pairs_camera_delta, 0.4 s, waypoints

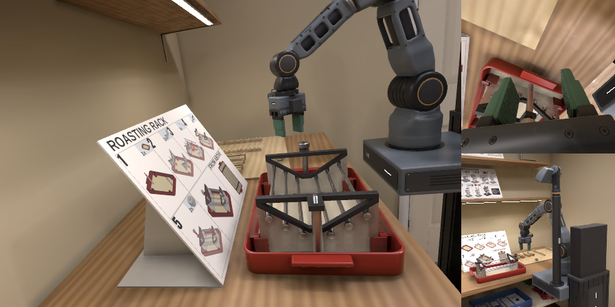R 175 -71 820, 14 95 27, 88 -24 41, 56. Base. Camera 332, -14 -95 -28

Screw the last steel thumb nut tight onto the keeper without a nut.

position x=-3 y=+11 z=+58 rotation rx=-3.4 ry=-24.3 rz=-7.2 | base forward=+0 left=+0 turn_left=+0.0
